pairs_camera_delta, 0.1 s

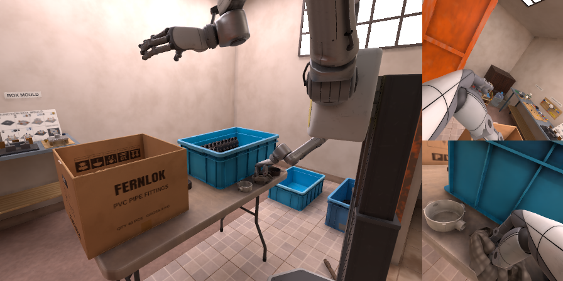R 304 247 1320, -14 99 6, -80 -15 58, 0, tips 16 39 135, 28 52 135, 6 54 136, -11 47 60. L -154 -273 650, -72 21 66, 65 -12 75, 104, tips 9 10 133, 25 -112 135, 7 -113 135, -11 -113 131. Base. Camera 612, -1 -96 -26

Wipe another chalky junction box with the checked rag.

R: position x=+11 y=+3 z=+19 rotation rx=-0.3 ry=+0.1 rz=+0.0 thumb thumb_x=+5 thumb_y=+39 thumb_z=-18 index index_x=-8 index_y=-17 index_z=-8 middle middle_x=-2 middle_y=-20 middle_z=-11 ring ring_x=+0 ring_y=+0 ring_z=+0 | L: position x=+2 y=+0 z=-2 rotation rx=+0.0 ry=+0.0 rz=+0.1 | base forward=+0 left=+0 turn_left=+0.1
